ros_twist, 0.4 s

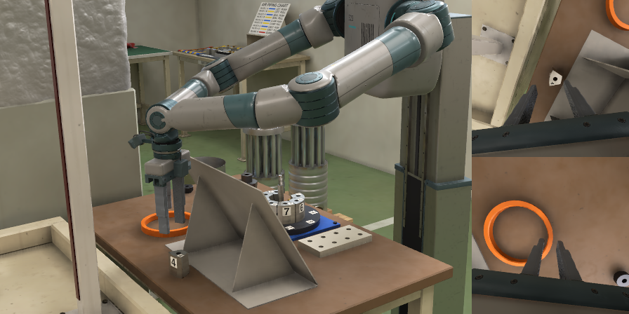R 675 -170 47, -1 0 -100, -12 -99 0, 28. L 740 227 138, -1 0 -100, -69 -73 1, 60. Base. Camera 1024 1689 725, -28 -92 -28, -95 30 -3

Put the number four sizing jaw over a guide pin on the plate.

right_twist: {linear: {x: 0.000, y: 0.000, z: 0.000}, angular: {x: 0.00, y: 0.00, z: 0.00}}
right_gripper: {position: 0.028}
left_twist: {linear: {x: -0.030, y: -0.017, z: -0.100}, angular: {x: 0.01, y: -0.01, z: -0.58}}
left_gripper: {position: 0.060}
cmd_vel: {linear: {x: 0.000, y: 0.000}, angular: {z: 0.000}}
